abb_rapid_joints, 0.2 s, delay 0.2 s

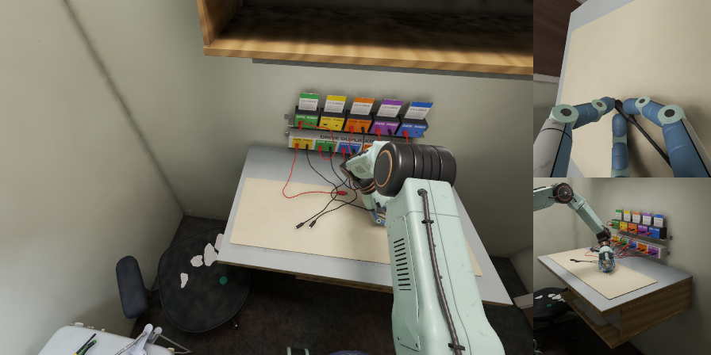R joints 0 63 73 -45 73 -35, 503 -173 844, -36 -68 -64, 30 57 -77, 11, tips 0 -19 147, 11 3 145, -10 2 143. Torso joints 306. Base. Head 8 50. Camera 46 221 1555, 64 9 -77, 14 -99 0
MoveAbsJ [0.2,63.4,72.9,-45.4,73.4,-34.8], vmax, fine, tool0;
g_MoveTo 11.4;
Set_thumb [0.0,-19.2,146.9];
Set_index [11.5,3.1,144.7];
Set_middle [-9.9,1.8,142.6];
Set_torso [306.1];
Set_base [0.0,0.0,0.0];
Set_head [8.1,49.9];

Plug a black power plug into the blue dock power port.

MoveAbsJ [0.2,62.6,73.4,-45.3,73.6,-35.0], vmax, fine, tool0;
g_MoveTo 0.0;
Set_thumb [0.0,-19.1,147.0];
Set_index [-0.3,2.0,139.7];
Set_middle [1.5,1.2,137.4];
Set_base [0.1,0.0,0.0];
